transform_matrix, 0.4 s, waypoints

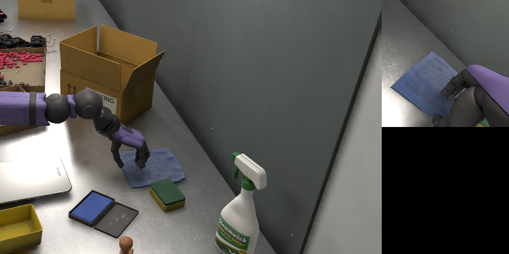R 573 -85 40, 4 -7 -100, 100 -4 4, 34, tips 14 23 122, 21 72 123, 4 72 123, -12 73 120, -28 75 108. Camera 162 -1184 908, 40 75 -53, 91 -40 13
matrix: 0.040 0.998 0.040 0.573 0.997 -0.037 -0.075 -0.085 -0.073 0.043 -0.996 0.040; gripper: 0.034; thumb: 0.014 0.023 0.122; index: 0.021 0.072 0.123; middle: 0.004 0.072 0.123; ring: -0.012 0.073 0.120; little: -0.028 0.075 0.108

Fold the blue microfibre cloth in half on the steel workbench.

matrix: 0.040 0.998 0.039 0.572 0.997 -0.037 -0.075 -0.077 -0.073 0.042 -0.996 0.025; gripper: 0.035; thumb: 0.015 0.023 0.122
